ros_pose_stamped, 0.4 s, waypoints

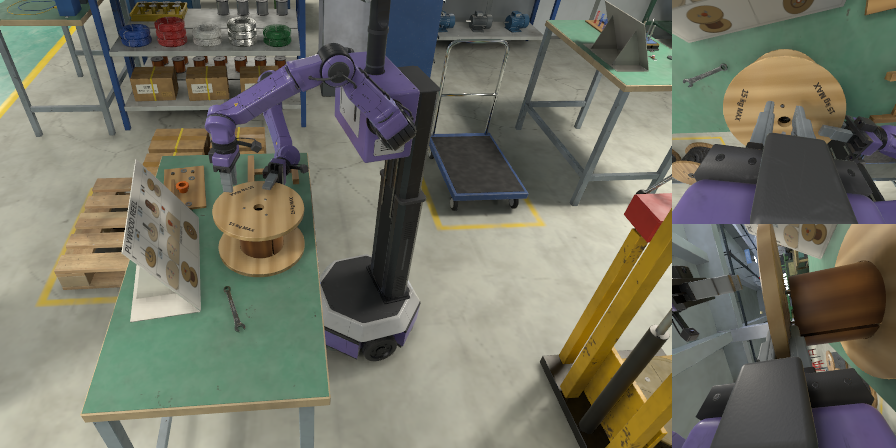R 451 144 1018, 51 86 2, 1 1 -100, 19. L 573 213 1114, 0 0 -100, -44 -90 0, 28. Base. Camera 656 1408 1981, -25 -71 -66, -95 30 3
right_pose: {position: {x: 0.4515, y: 0.1443, z: 1.0175}, orientation: {x: -0.676, y: 0.185, z: -0.192, w: 0.687}}
right_gripper: {position: 0.0194}
left_pose: {position: {x: 0.5731, y: 0.2132, z: 1.1137}, orientation: {x: -0.974, y: 0.225, z: 0.000, w: 0.002}}
left_gripper: {position: 0.0283}
base: {forward: 0.0000, left: 0.0000, turn_left: 0.000}

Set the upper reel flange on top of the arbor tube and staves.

right_pose: {position: {x: 0.4514, y: 0.1441, z: 1.0053}, orientation: {x: -0.670, y: 0.184, z: -0.194, w: 0.693}}
right_gripper: {position: 0.0000}
left_pose: {position: {x: 0.5725, y: 0.2127, z: 1.1141}, orientation: {x: -0.974, y: 0.225, z: -0.001, w: 0.002}}
